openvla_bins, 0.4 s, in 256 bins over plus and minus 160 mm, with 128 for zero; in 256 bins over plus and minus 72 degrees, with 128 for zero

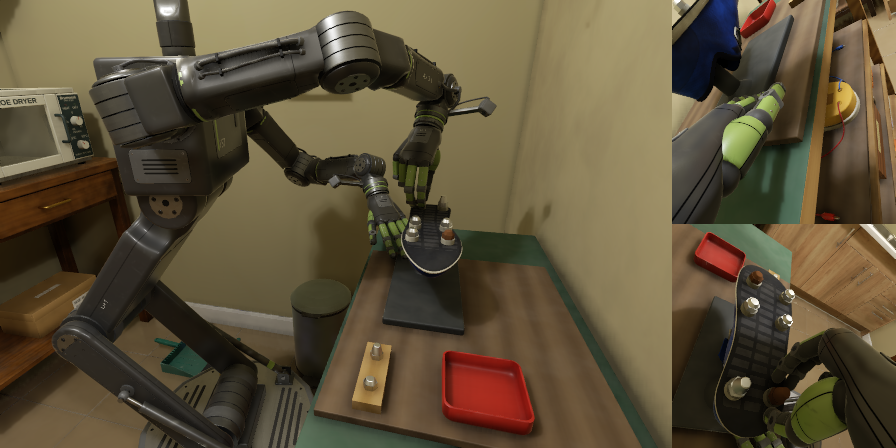R 169 -51 730, 1 93 38, -52 33 -79, 25, tips 15 27 125, 23 67 125, 6 67 125, -10 40 66, -21 40 59. L 112 66 897, 6 97 24, -25 -21 94, 29, tips 56 -104 74, 26 -141 100, 4 -153 102, -18 -145 97, -40 -123 85. Base. Camera 400, -2 -92 -38

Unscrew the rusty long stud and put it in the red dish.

128 128 128 128 128 128 50 128 133 128 128 124 128 128 124 128 128 128 128 128 128 128 128 128 128 128 128 128 35 128 128 128 129 127 127 128 128 128 128 128 128 128 128 128 128 128 128
